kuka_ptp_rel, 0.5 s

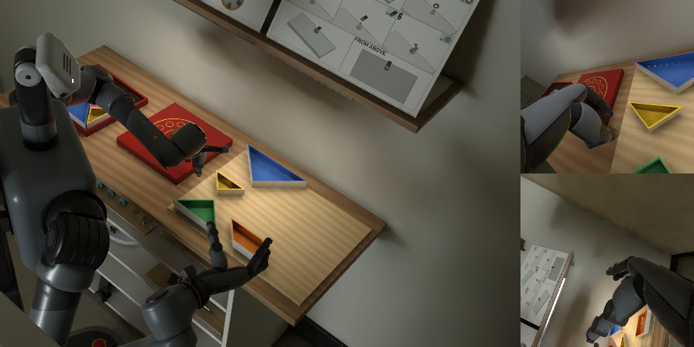R joints -30 17 54 140 -77 62 -114, 355 -316 406, 53 84 13, 82 -48 -31, 96, tips 17 -13 122, 29 106 123, 6 107 125, -18 107 121. L joints 41 52 -62 125 33 -116 139, 489 182 97, 7 -6 -100, -37 -93 3, 20, tips 17 -28 123, 25 -65 125, 6 -65 124, -13 -40 67. Torso joints 661. Base. Camera -78 -1035 1399, 39 61 -69, 89 -44 12

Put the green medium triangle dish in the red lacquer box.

R: PTP_REL {A1 -0.06, A2 -0.14, A3 -0.15, A4 0.13, A5 -0.14, A6 -0.05, A7 -0.07}
L: PTP_REL {A1 15.03, A2 -6.04, A3 -14.98, A4 -2.80, A5 13.79, A6 1.14, A7 13.95}
L: GRIP(20.2)
SET_torso({t1 0.8})
